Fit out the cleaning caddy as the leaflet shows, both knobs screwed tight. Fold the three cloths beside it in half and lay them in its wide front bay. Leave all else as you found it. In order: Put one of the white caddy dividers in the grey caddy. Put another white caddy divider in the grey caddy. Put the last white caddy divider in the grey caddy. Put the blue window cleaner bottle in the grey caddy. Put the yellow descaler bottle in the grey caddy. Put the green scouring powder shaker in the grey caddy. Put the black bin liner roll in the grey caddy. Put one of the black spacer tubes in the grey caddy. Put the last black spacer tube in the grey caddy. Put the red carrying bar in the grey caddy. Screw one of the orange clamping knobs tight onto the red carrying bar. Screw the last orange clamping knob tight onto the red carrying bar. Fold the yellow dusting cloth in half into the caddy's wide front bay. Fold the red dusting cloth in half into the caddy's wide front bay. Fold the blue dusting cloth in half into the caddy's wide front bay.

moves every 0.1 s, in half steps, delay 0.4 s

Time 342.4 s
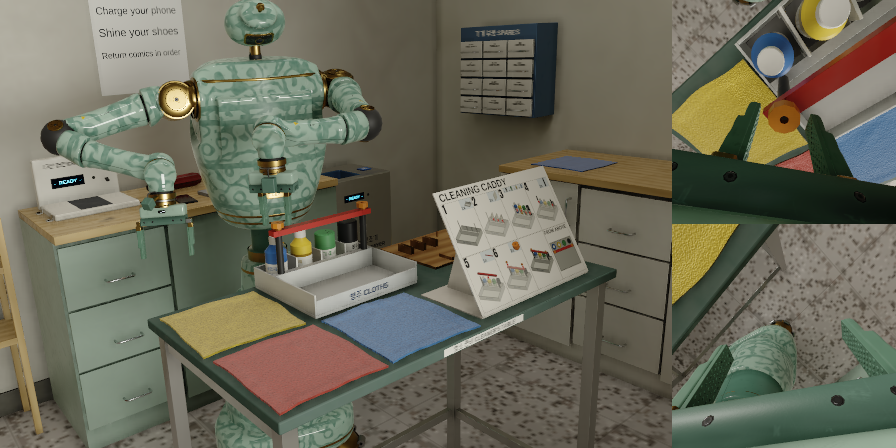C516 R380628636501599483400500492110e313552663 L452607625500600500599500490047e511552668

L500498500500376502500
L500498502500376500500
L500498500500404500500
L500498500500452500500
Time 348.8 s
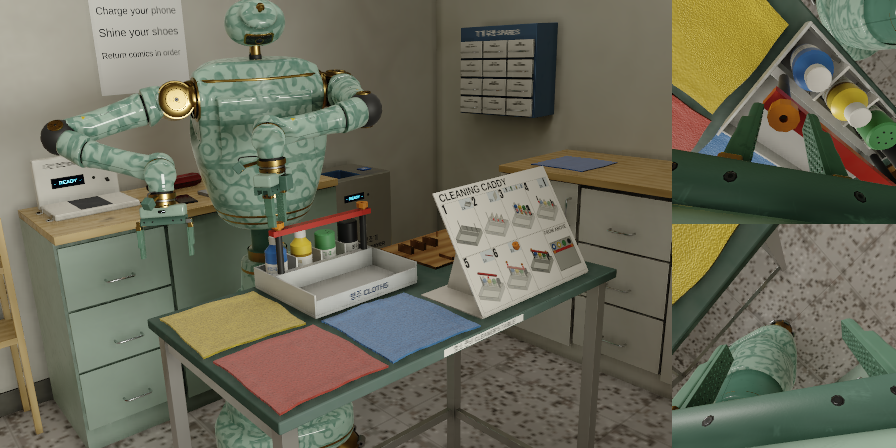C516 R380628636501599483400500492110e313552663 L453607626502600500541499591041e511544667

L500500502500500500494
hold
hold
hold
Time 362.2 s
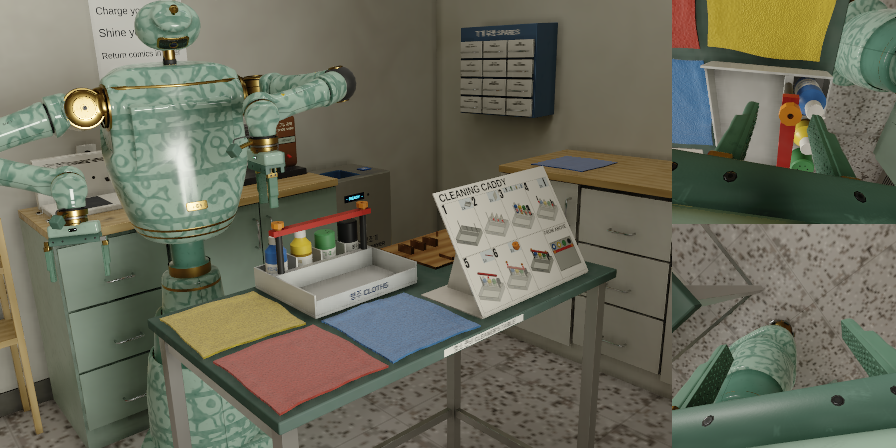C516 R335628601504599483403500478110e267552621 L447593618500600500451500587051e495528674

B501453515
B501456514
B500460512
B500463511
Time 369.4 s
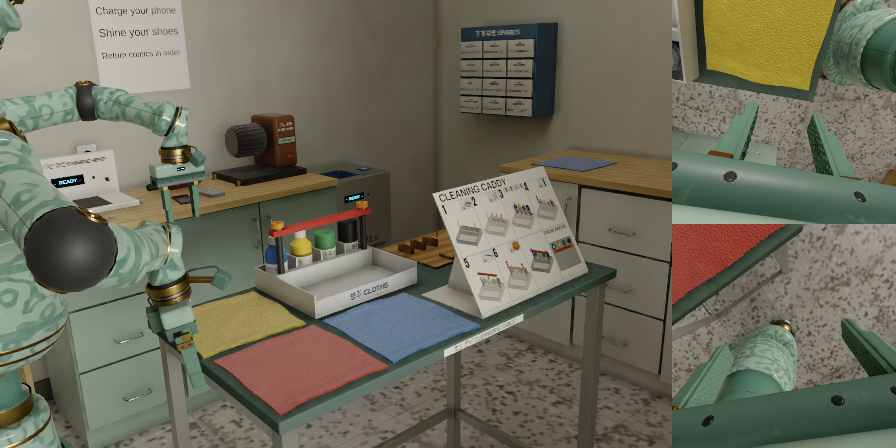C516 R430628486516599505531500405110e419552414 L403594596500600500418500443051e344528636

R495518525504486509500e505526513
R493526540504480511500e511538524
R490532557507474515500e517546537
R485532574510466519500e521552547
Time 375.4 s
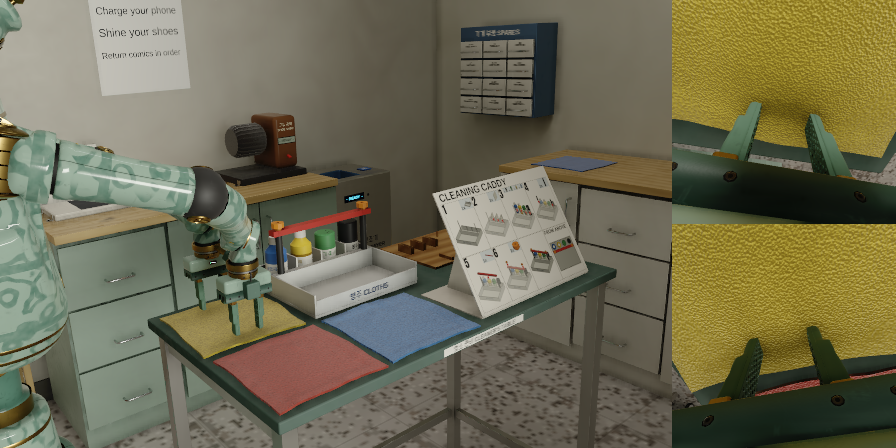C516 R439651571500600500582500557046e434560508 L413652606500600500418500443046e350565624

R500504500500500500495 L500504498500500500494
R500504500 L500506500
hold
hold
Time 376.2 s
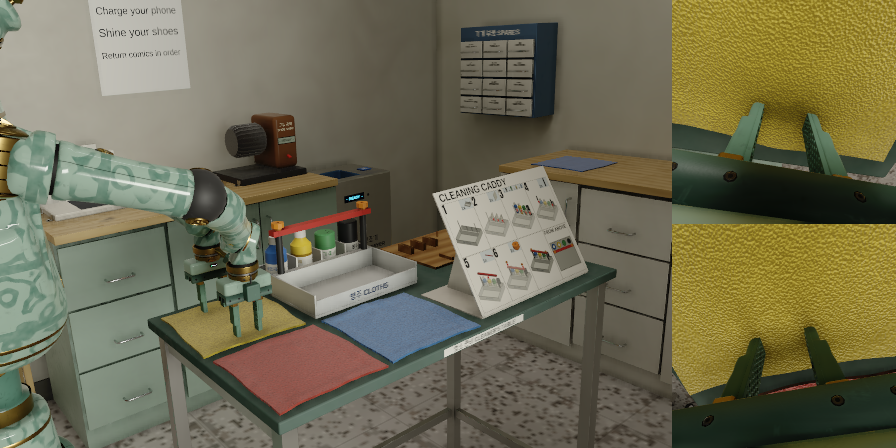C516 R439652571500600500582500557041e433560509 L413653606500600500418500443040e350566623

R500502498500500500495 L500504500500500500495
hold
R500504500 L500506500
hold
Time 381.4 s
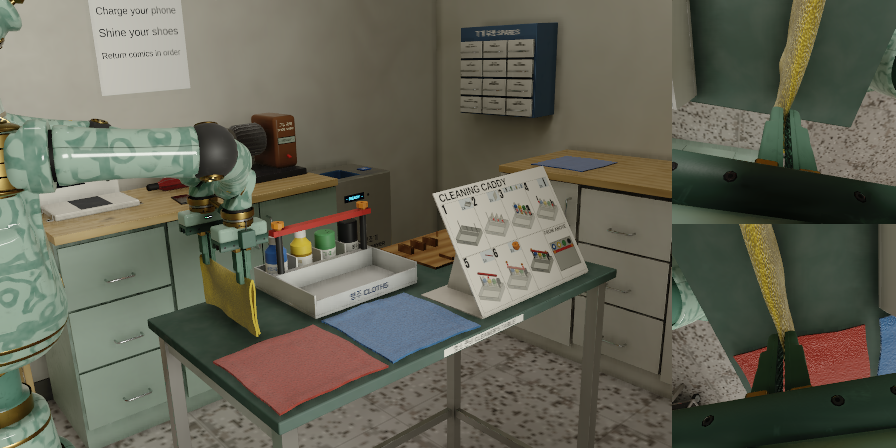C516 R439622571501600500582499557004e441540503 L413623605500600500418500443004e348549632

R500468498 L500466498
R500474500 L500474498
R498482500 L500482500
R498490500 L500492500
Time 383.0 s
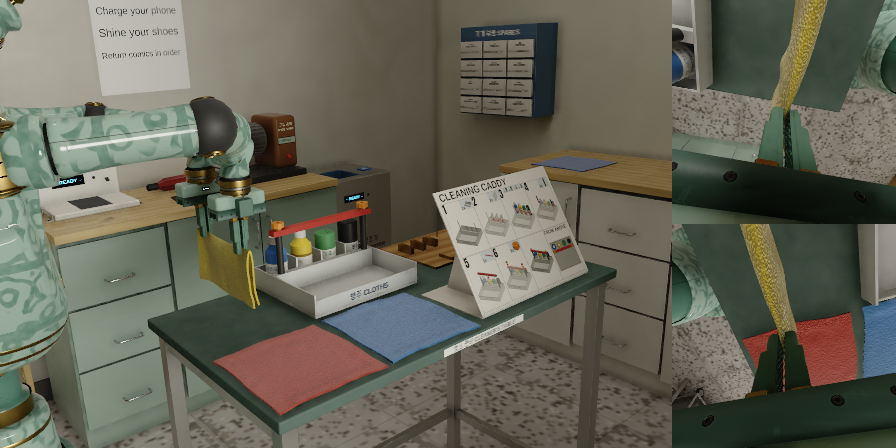C516 R439606571500600500582500557004e442531501 L413607605500600500418500442004e348540634

hold
hold
hold
hold
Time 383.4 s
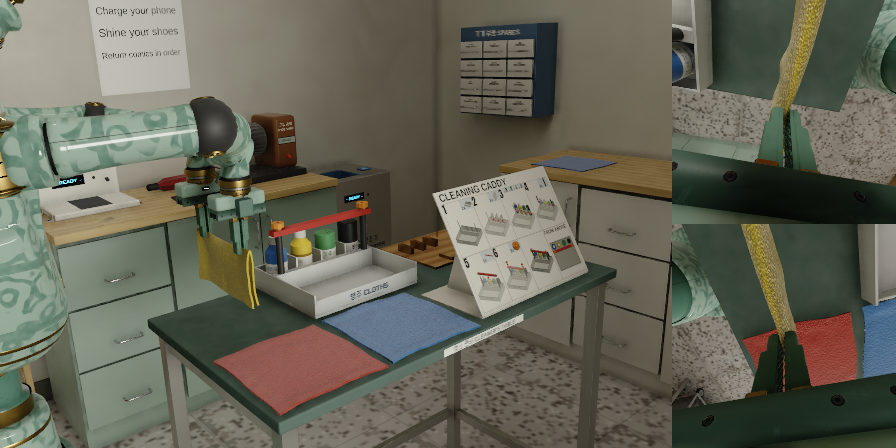C516 R439606571500600500582500557004e442531501 L413607606500600500418500442004e347540634

hold
B500498500
B500492500
B500485501
R501500496500500502500 B501477502
B501470502
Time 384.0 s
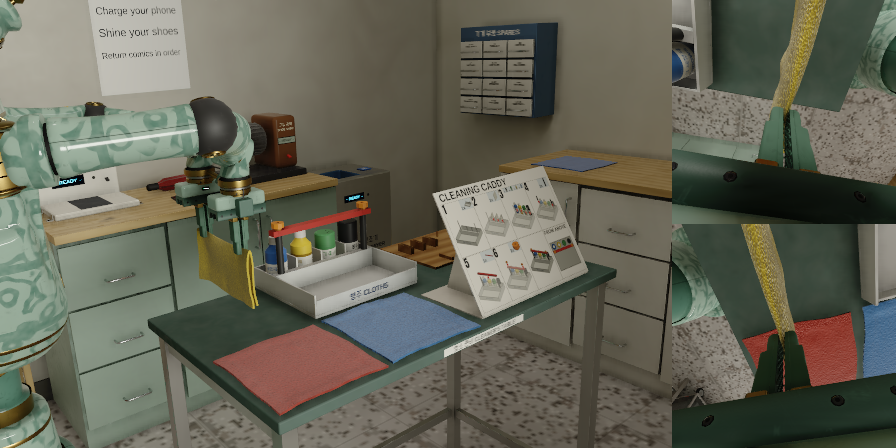C516 R439606571500600500582500557004e442531501 L413607606500600500418500442004e347540634

B501463502
B501456502
B501451502
B501446503
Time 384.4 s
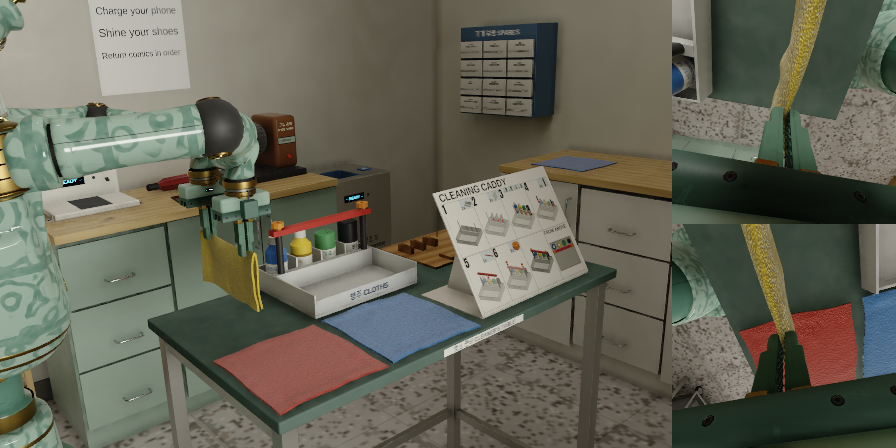C516 R443606565500600500582500557004e445531497 L417607600500600500418500442004e351540629

B501443503
B501439503
B501438503
B501437503
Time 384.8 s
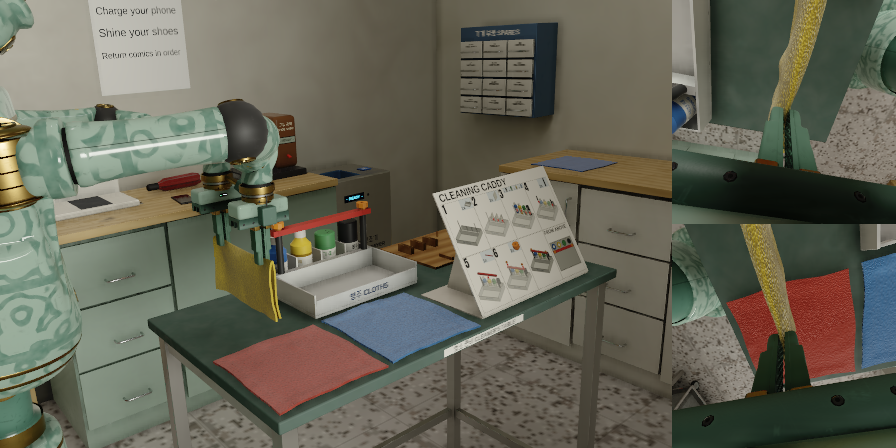C516 R454606551500600500582500558004e456531483 L428607585500600500419500442004e360540615

B501438503
B501438503
B502441503
B502444503
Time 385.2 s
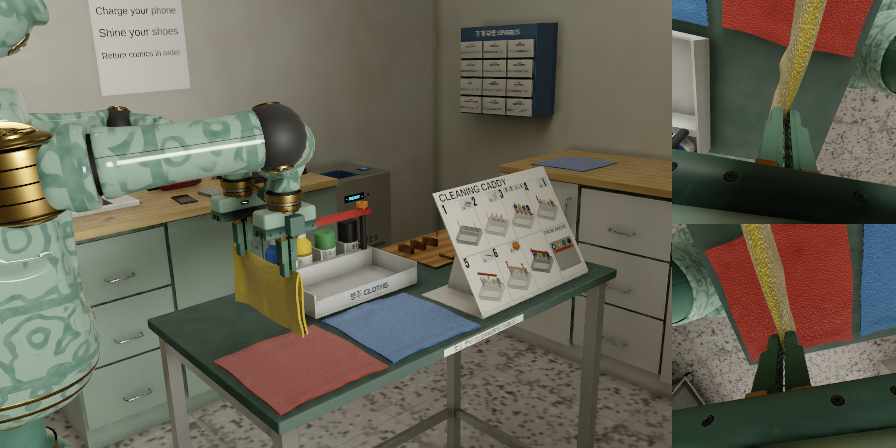C516 R469606531500600500581500559004e471531464 L442607565500600500419500441004e374540595

B501448503
B501454503
B501461502
B500466502
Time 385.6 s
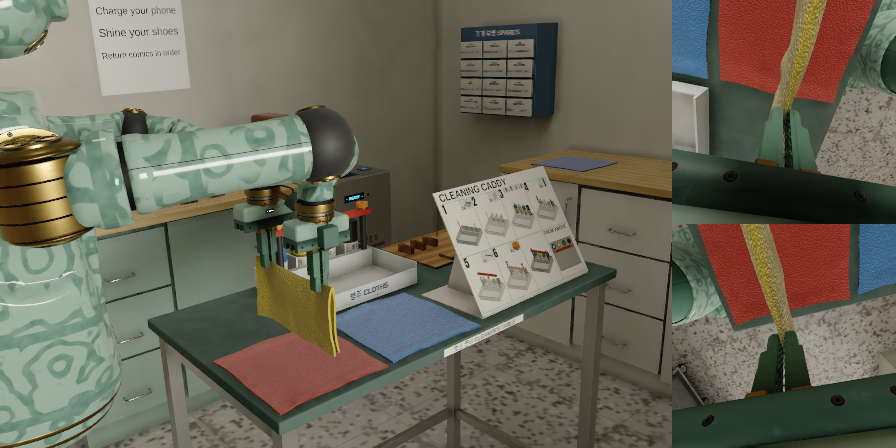C516 R483606511500600500581500559004e486531444 L457607545500600500420500440004e389540575

B500474501
R498498500 B500481501
B500489500
B500495501
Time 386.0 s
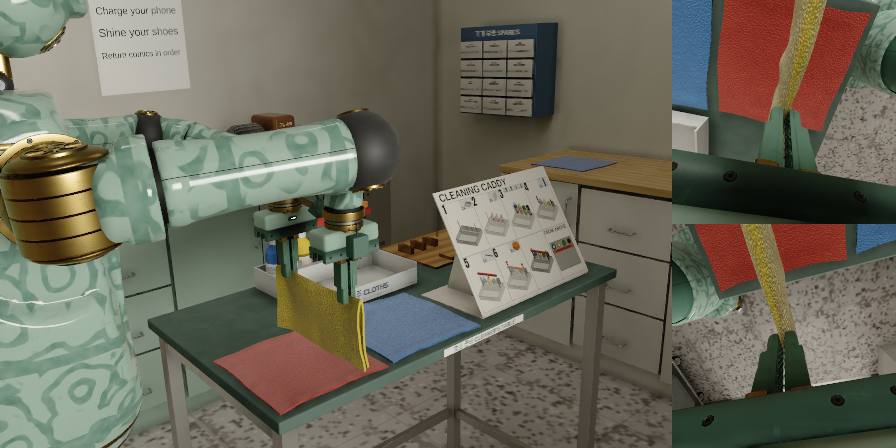C516 R494606497500600500580500560004e498531429 L467607531500600500420500440004e400540559

B500497505
B500493511
B501488518
R501500496500498500500 L501498496500500500500 B501484525
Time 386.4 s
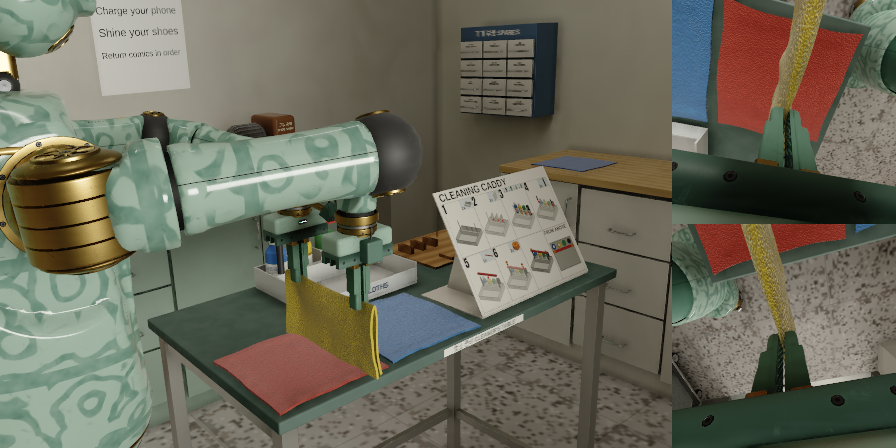C516 R499606492499600500580500560004e504531423 L471607526500600500420500440004e405540552

R502500498 B501480532
B501475539
B501471545
B501467551
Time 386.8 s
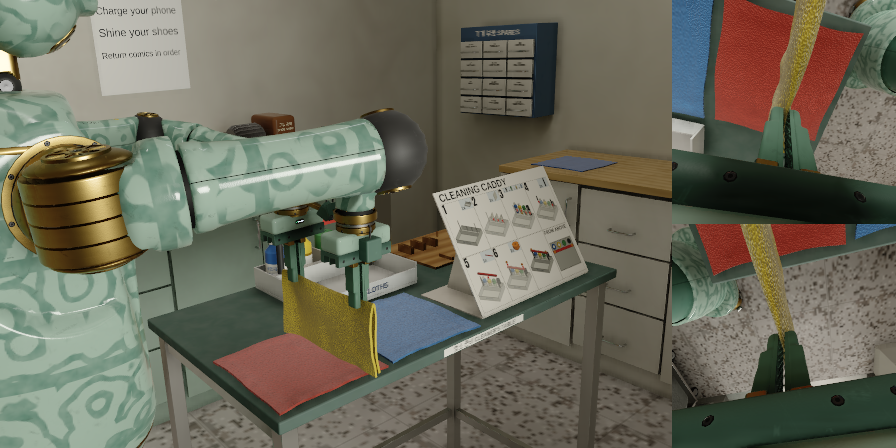C516 R498606494500600500578500563004e506531424 L470607526500600500423500437004e403540550

B502464556
B502460562
B502457567
B503454571
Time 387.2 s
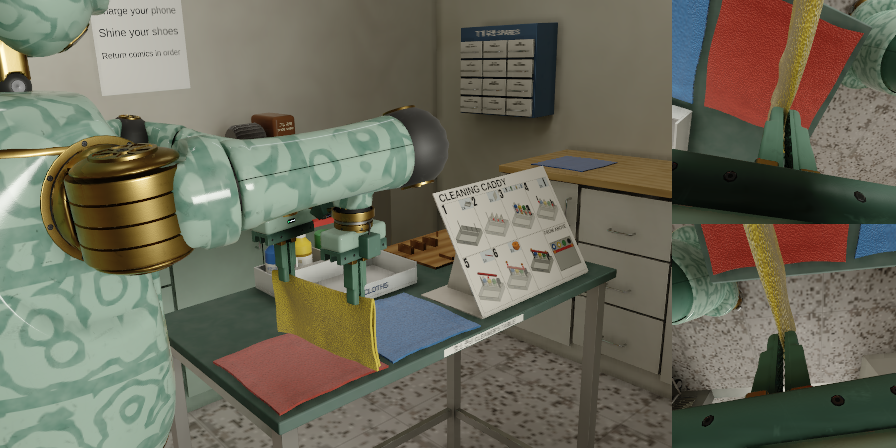C516 R497606498500600500569500572004e513531430 L465607527500600500431500428004e396540543

B504453574
B504449579
B503448580
B504446584
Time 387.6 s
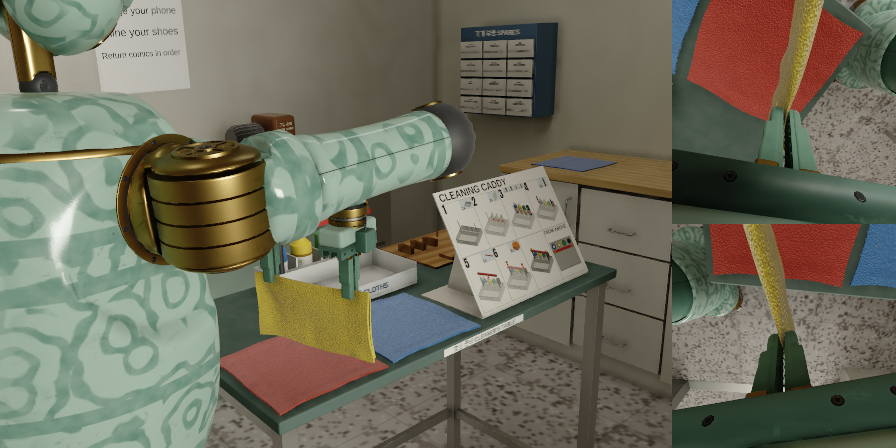C516 R495606504500600500554500584004e522531440 L458607527500600500445500416004e387540531

B504445586
L502500500 B504445586
B505443588
B505444587
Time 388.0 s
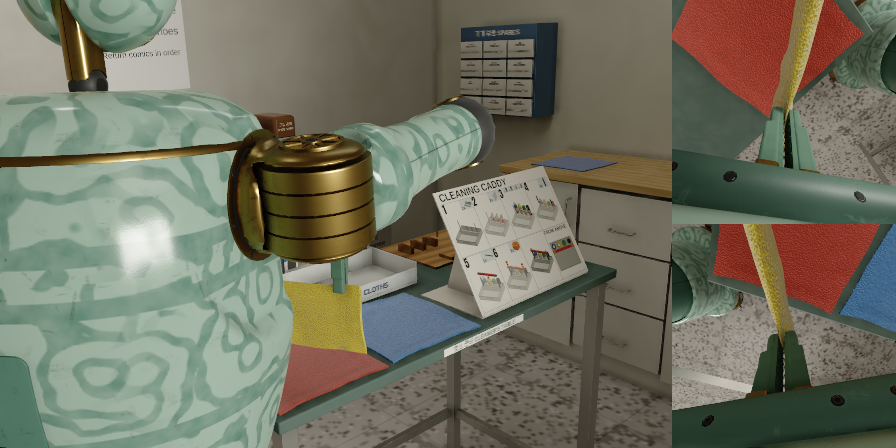C516 R490606512500600499534501594004e532531454 L449607525500600500466500406004e380540513

B504443587
B504445584
B504445585
B504447583
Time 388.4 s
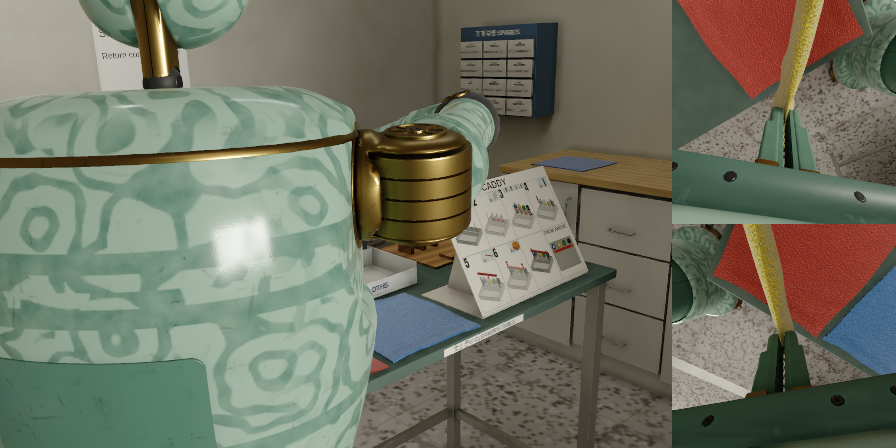C516 R483606518500600500509500600004e538531473 L440607521500600500491500400004e376540492

B504449580
B504451576
B503453572
B503456569
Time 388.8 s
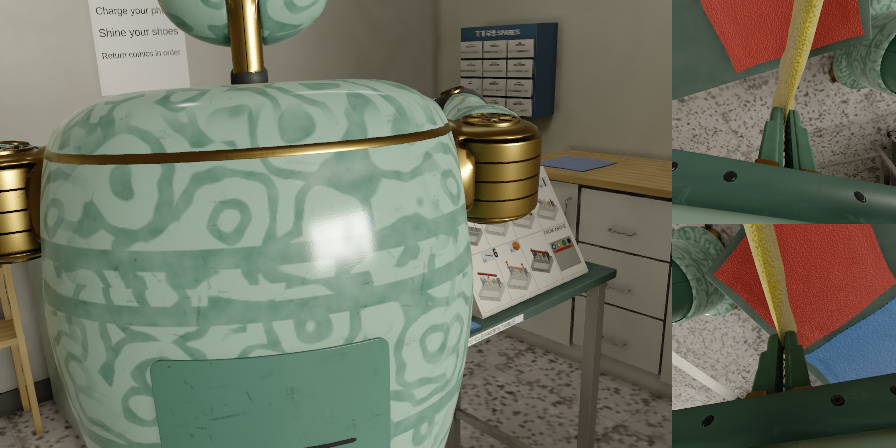C516 R475606523500600500484500599004e539531493 L433607514500600500516500401004e378540470

B502460563
B502462559
B502466552
B501470546
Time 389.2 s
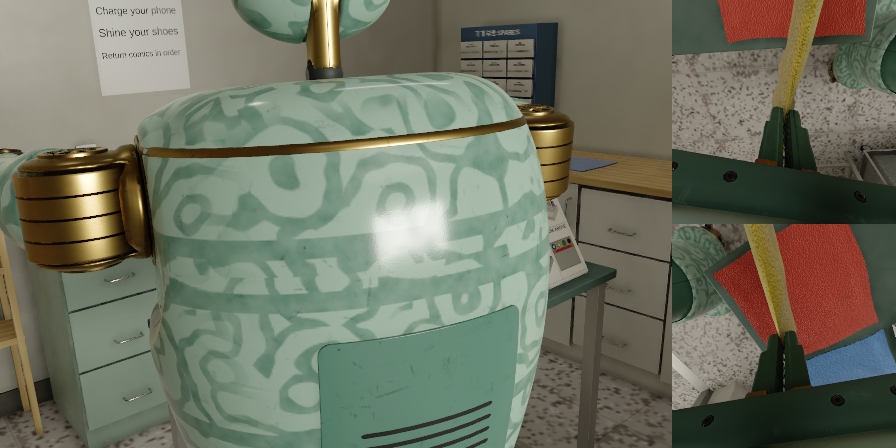C516 R468606525500600500462500593004e536531510 L428607508500600500537500407004e384540452

B501474540
B501477535
B500482528
B500487521
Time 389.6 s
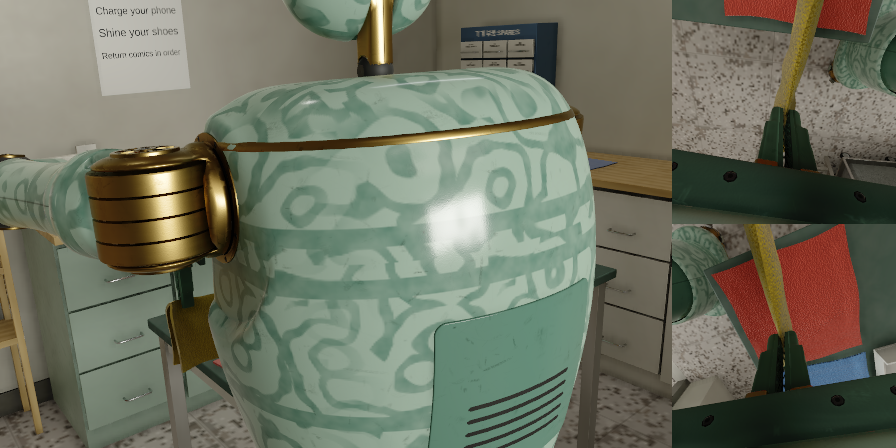C516 R461606526500600500447500585004e531531523 L425607502500600500552500415004e392540439

B500491514
hold
B501496501
B504491500
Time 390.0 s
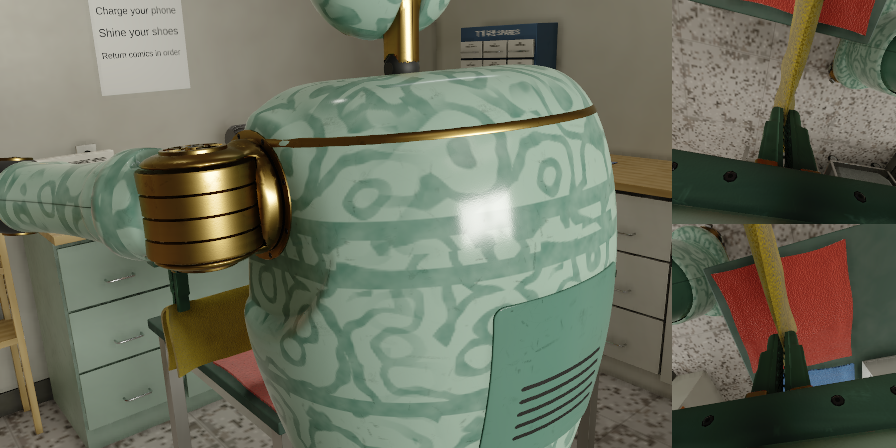C516 R458606526500600500440500580004e527531530 L424607498500600500560500420004e397540432

B508483500
B512475500
B515468500
B517462501
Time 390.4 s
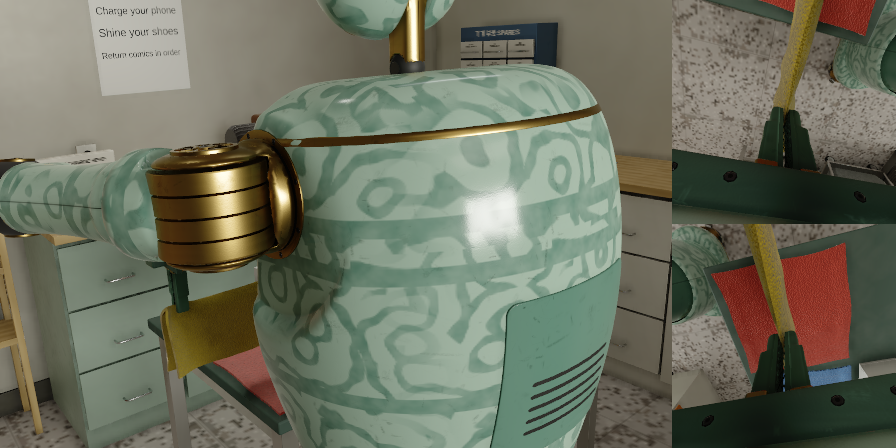C516 R457606526500600500438500579004e527531532 L424607498500600500562500421004e399540431

B520456501
B522453501
B523449501
B523449500
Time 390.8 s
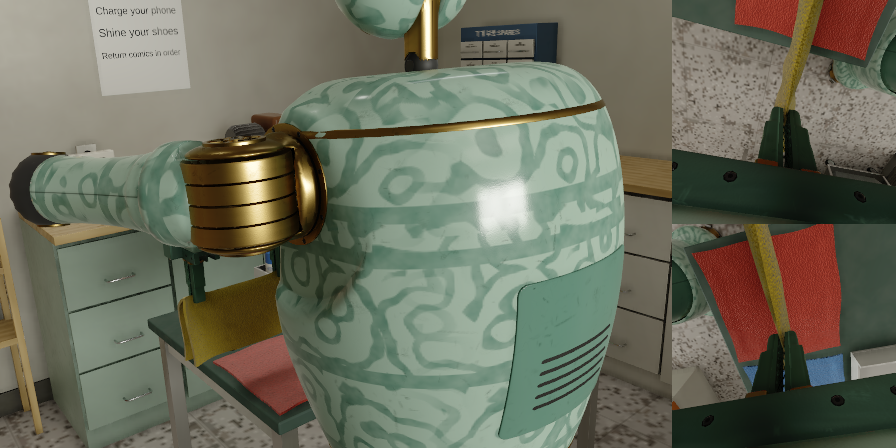C516 R463606537500600500438500579004e531531542 L430607510500600500562500421004e404540441

B523449500
B522451501
B521453501
B519458500
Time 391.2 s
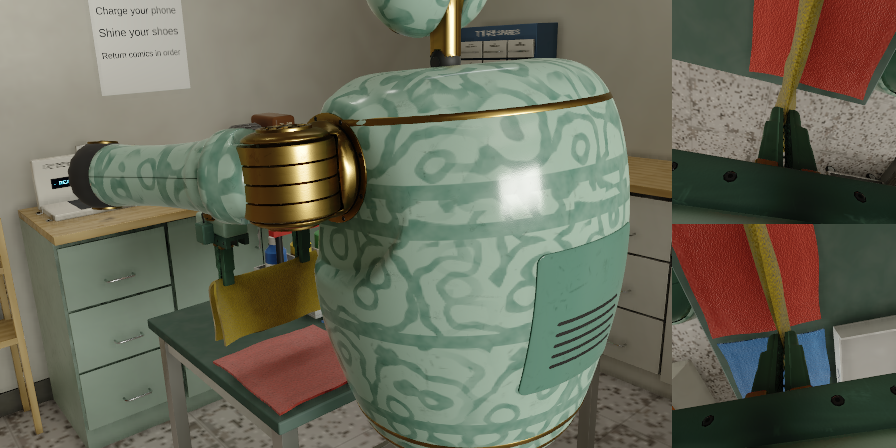C516 R473606557500600500438500578004e541531561 L440607529500600500562500421004e414540459

B517464500
B514470501
B510478501
B506486500
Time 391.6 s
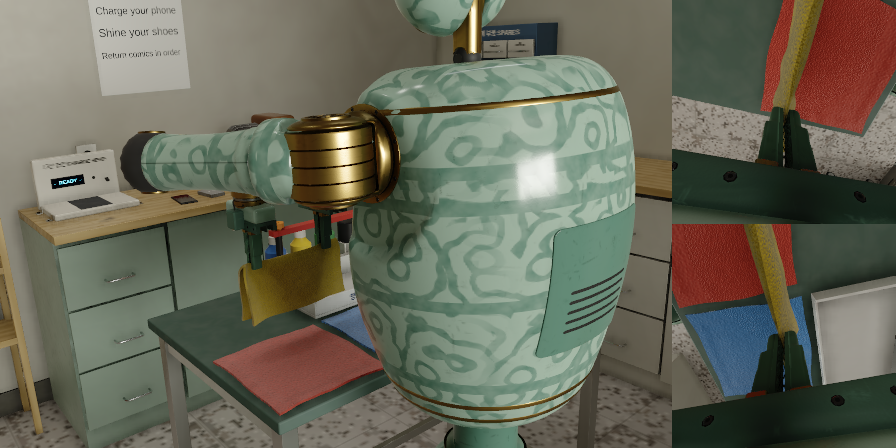C516 R484606577500600500438500578004e552531581 L451607549500600500562500421004e425540479

hold
hold
hold
hold
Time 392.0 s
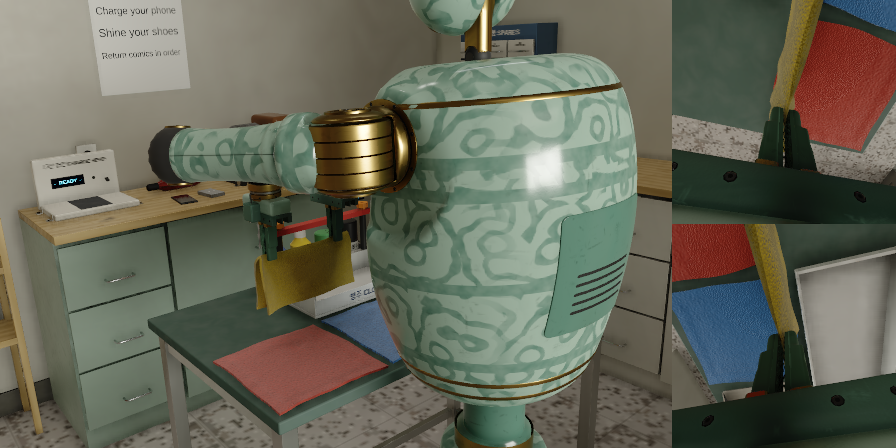C516 R489606588500600499438501578004e558531594 L456607560500600500562500422004e431540492

hold
hold
hold
hold
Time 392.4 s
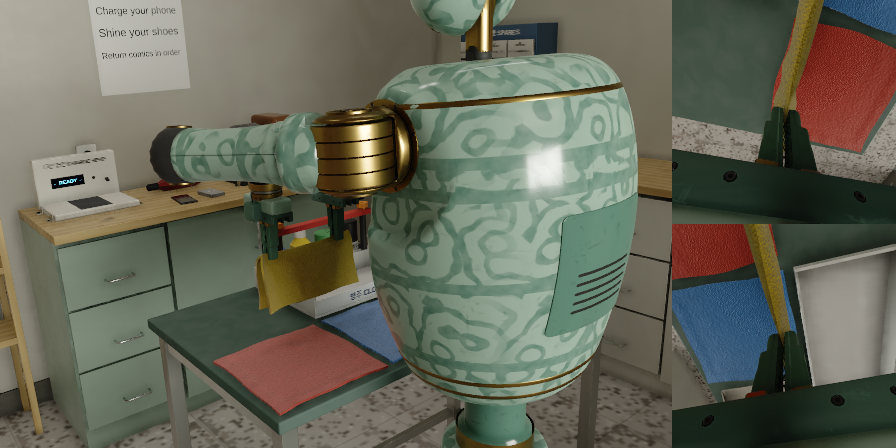C516 R489606588500600500438500578004e559531595 L456607560500600500562500422004e432540493

hold
hold
hold
hold
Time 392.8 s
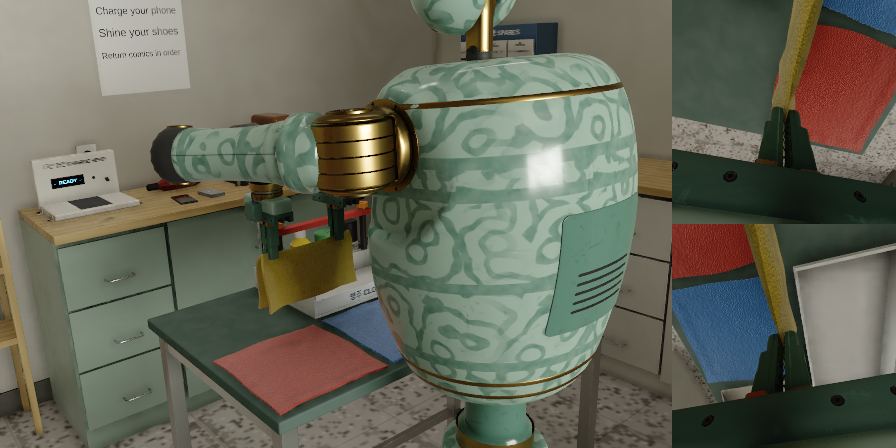C516 R490606588500600500438500578004e559531595 L457607560500600500562500422004e432540493

hold
hold
hold
hold
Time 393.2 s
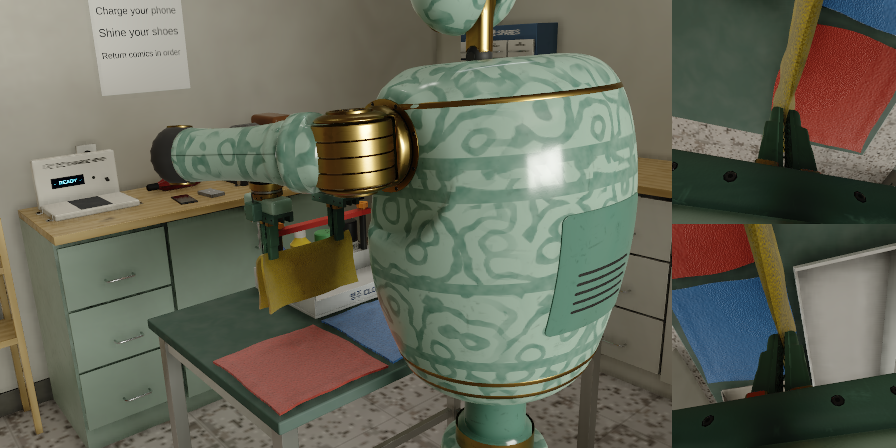C516 R490606588500600500438500578004e559531595 L457607560500600500562500422004e432540493

hold
hold
hold
hold
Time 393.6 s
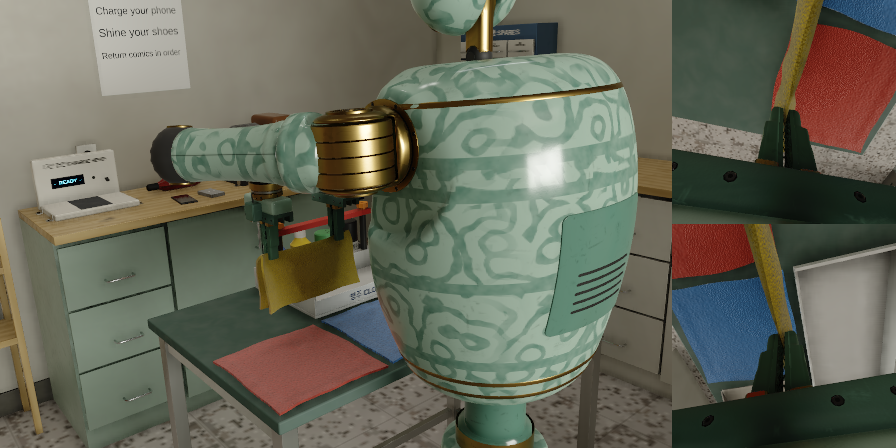C516 R490606588500600500438500578004e559531595 L457607560500600500562500422004e432540493

hold
hold
hold
hold
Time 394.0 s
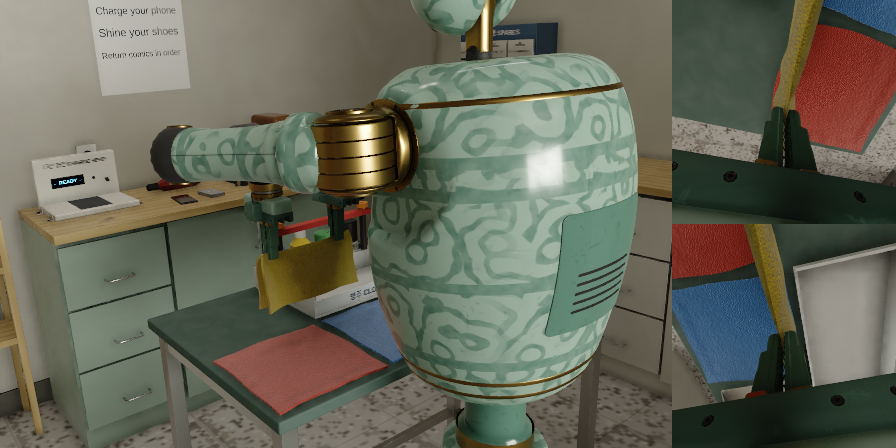C516 R490606588500600500438500578004e559531595 L457607560500600500562500422004e432540493

hold
hold
B501497500
B504486498
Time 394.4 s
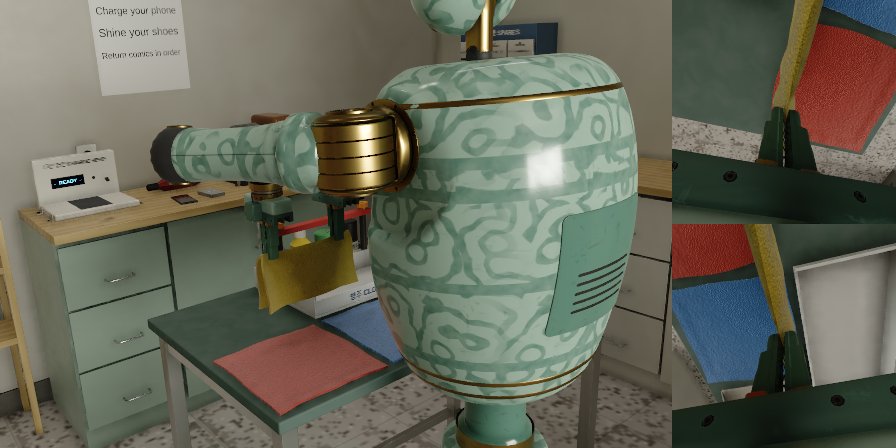C516 R490606588500600500438500578004e559531595 L457607560500600500562500422004e432540493

B509471494
B513458492
B515450490
B516448490
B516450491
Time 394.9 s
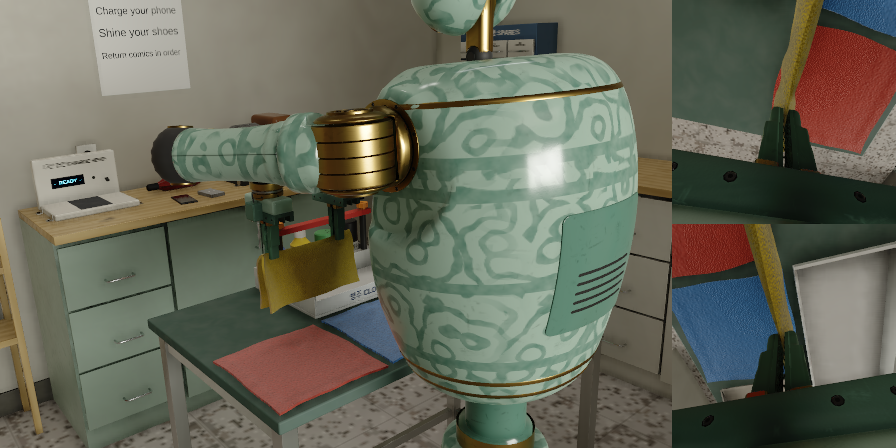C516 R491606589501600500438500578004e560531597 L457607562501600500562500421004e433540495

B513460492
B508473494
B503487498
hold
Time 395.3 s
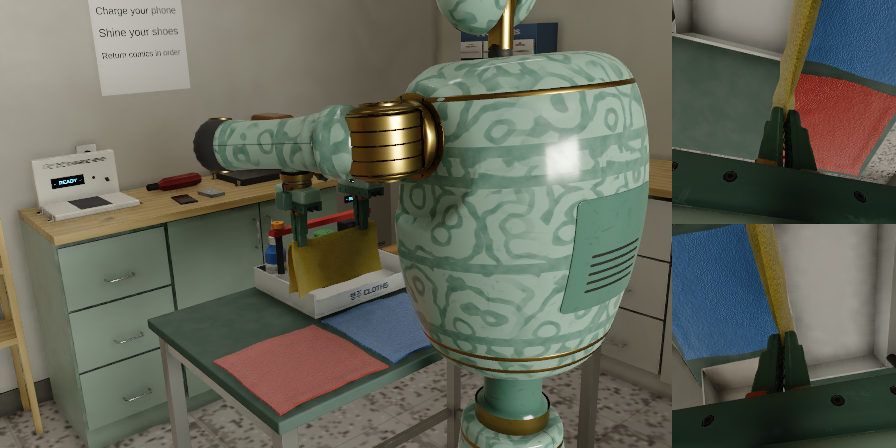C516 R506606609500600500440500580004e576531614 L472607582500600500560500420004e446540515

hold
hold
hold
hold
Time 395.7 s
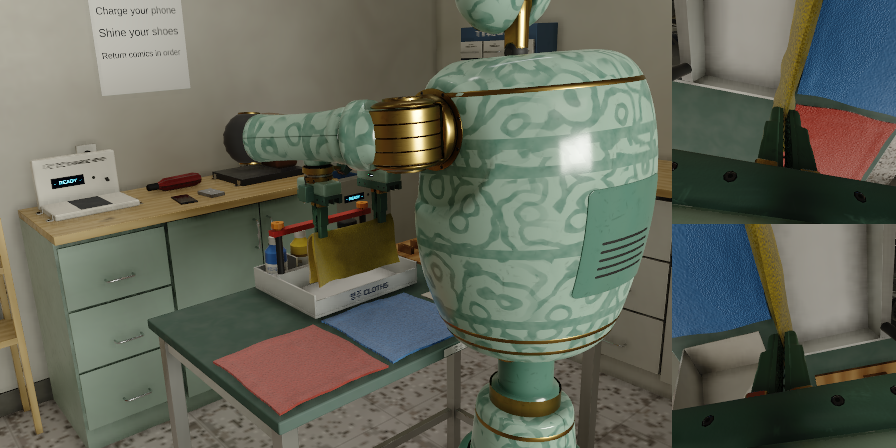C516 R516607621500600499441501581004e585531623 L482607594500600499558500419004e454540527

hold
hold
hold
hold
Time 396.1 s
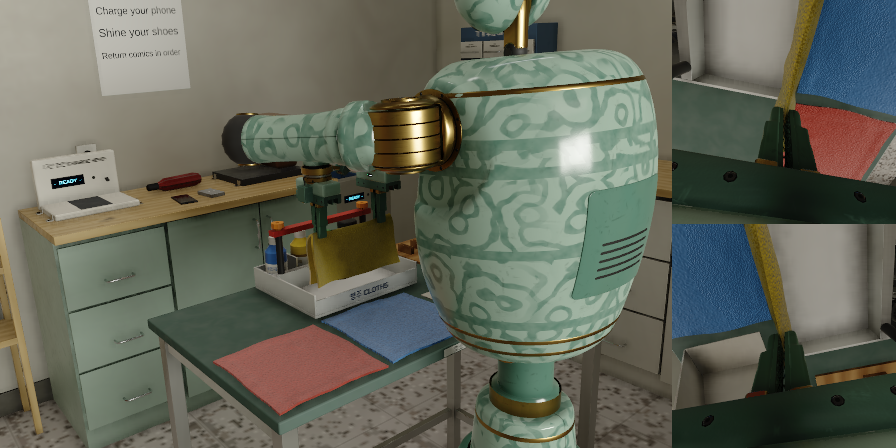C516 R515606620500600500441500581004e585531623 L481607594500600500559500419004e454540527

hold
hold
hold
hold
